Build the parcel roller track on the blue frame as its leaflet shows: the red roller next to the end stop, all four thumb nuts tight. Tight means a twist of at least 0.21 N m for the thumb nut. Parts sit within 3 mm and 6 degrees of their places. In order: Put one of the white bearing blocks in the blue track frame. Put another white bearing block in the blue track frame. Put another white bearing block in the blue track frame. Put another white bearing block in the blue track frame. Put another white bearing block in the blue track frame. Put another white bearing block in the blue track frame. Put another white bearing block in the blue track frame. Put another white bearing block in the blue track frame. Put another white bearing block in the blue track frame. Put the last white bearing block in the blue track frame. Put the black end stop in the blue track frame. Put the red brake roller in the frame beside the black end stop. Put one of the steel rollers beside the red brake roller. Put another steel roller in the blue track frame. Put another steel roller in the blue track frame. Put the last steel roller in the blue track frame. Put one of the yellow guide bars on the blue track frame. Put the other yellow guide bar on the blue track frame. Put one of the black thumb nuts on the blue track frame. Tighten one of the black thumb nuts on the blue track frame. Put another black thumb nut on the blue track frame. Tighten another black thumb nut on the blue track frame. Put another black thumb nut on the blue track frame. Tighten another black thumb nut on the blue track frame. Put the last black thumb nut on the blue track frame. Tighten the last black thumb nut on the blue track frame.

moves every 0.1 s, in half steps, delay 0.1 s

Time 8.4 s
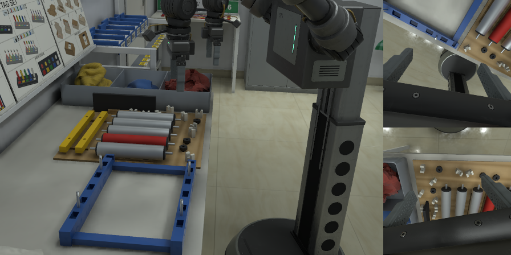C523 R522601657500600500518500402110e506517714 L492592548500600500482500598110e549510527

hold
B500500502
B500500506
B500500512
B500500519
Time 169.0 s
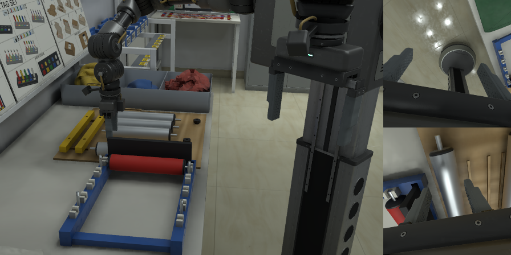C523 R437649587500600500507500600056e457542631 L543562402500600500432500573110e603480416

hold
R522514497500500500508
R546530495
R566544495
R568548494
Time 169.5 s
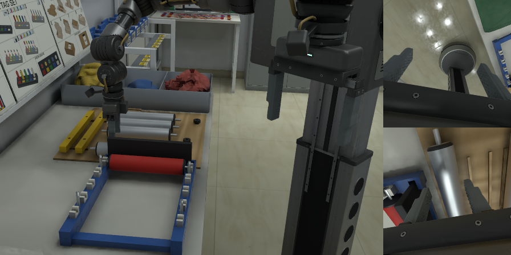C523 R441652586500600500507500600057e457543631 L543562402500600500432500573110e603480416

R556550496
R538546497
R518542499
R510536499
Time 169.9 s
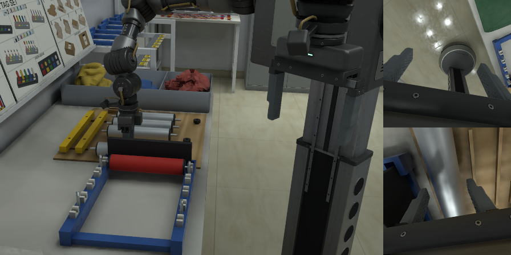C523 R452662586500600500508500600064e457549628 L543562402500600500432500573110e603480416

R504524499
hold
hold
hold
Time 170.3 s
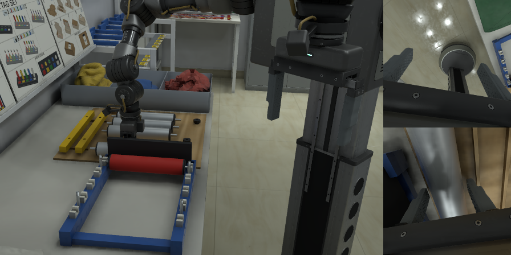C523 R453666585500600500508500600064e457551627 L543562402500600500432500573110e603480416

R500500500500500500460
R500500500500500500460
R500500500500500500460
R500500500500500500460
R500498500500500500490
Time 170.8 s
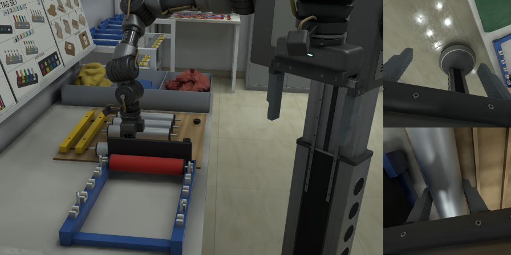C523 R453666585500600500508500600049e457551627 L543562402500600500432500573110e603480416

R500498500500500500490
R500486500500500500490
R500460500
R502428498
R502398498
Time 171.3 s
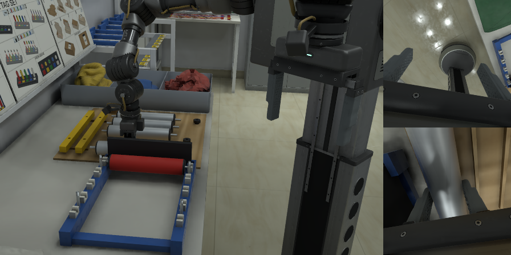C523 R453664585500600500507500600049e457549628 L543562402500600500432500573110e603480416

R506388487
R510388470
R516406445e484472476
R523430420e467480442
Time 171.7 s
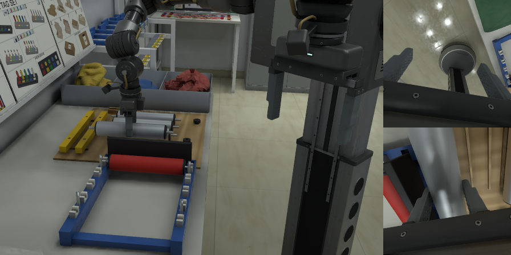C523 R454644583500600500508500600049e459541634 L543562402500600500432500573110e603480416

R528458399e457494411
R532482386e454506389
R534498384500502500500e458512379
R534502384e466512374
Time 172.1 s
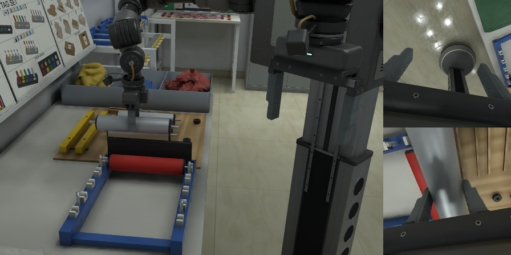C523 R459634566500600500508500600049e452539620 L543562402500600500432500573110e603480416

R533502390e476512376
R532504396e484510385
R526504415
R521504436
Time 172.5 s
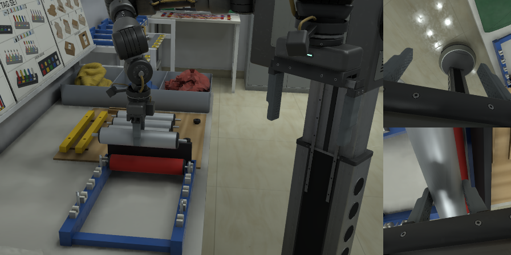C523 R465636544500600500509500600049e446542595 L543562402500600500432500573110e603480416

R513504464
R506500483
hold
R500496500
